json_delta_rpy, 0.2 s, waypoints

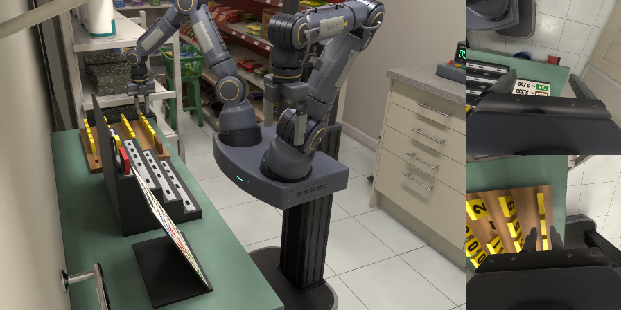R 299 -533 96, 0 0 -100, -99 11 0, 26. L 240 359 331, 0 0 -100, 0 100 0, 110. Base. Camera 788 1098 724, -44 -78 -45, -87 49 0

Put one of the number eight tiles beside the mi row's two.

{"right": {"position": {"x": 0.0, "y": 0.0, "z": -5.5}, "rotation": {"roll": -0.1, "pitch": 0.0, "yaw": -0.2}}, "left": {"position": {"x": 0.4, "y": 0.9, "z": -0.4}}, "base": {"forward": -0.1, "left": -0.2, "turn_left": 0.0}}
